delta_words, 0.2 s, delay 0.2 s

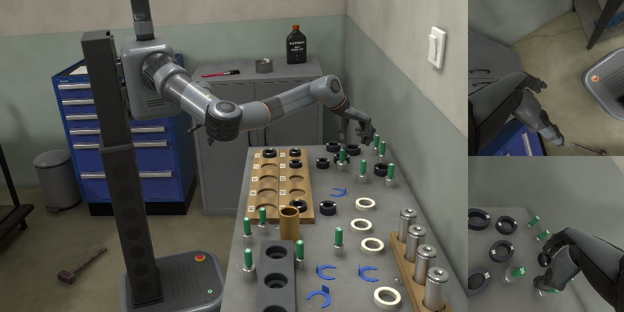R 349 588 1305, 4 99 -13, 94 1 33, 59, tips 16 9 123, 27 84 124, 6 85 125, -13 40 67. L -217 767 1884, -63 78 -7, -75 -62 -24, 96, tips 17 13 122, 29 -106 123, 6 -107 125, -18 -107 121. Base. Camera 1543, -3 42 91, 100 8 0

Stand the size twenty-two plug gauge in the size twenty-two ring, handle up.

R right 65 up 3 away 75 tipnear 2 ccw 17 tipright 1 open 1t500500500i500499500m500501500r500500500 L right 0 tipaway 0 B500500500
